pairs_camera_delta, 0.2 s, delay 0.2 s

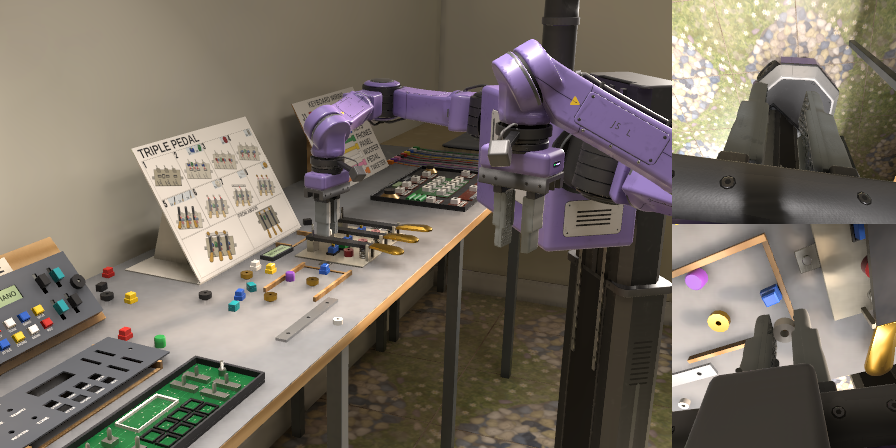R -18 9 1673, 0 96 29, 58 -24 78, 17. L 236 20 1057, 0 95 30, -76 -19 62, 27. Base. Camera 597, 0 -96 -30

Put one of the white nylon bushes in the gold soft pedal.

R: position x=-32 y=-30 z=+107 rotation rx=+0.5 ry=+5.2 rz=+1.6 grip=-4 | L: position x=+0 y=+0 z=+0 | base forward=+0 left=+0 turn_left=+0.0
